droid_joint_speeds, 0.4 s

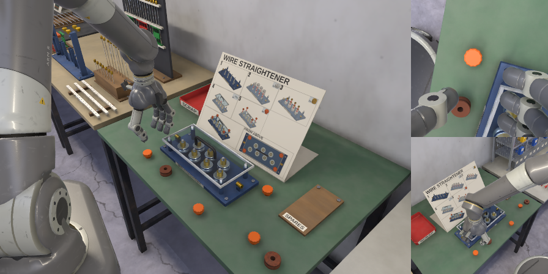R joints -63 35 -16 103 -1 52 5, 403 425 118, -1 0 -100, 92 39 -1, 48, tips 0 -37 176, 30 34 178, 0 34 179, -30 34 178. Torso joints 767. Base. Camera 161 -420 725, 37 71 -60, 88 -48 -4

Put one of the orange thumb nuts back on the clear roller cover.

[0.27, 0.13, 0.49, -0.01, -0.32, -0.21, -1.56, 0.68, 0.000, 0.000, 0.000, 0.000, 0.000, 0.000, 0.000, 0.000, 0.000, 0.000, 0.000, 0.000, 0.003, 0.000, 0.000, 0.000]
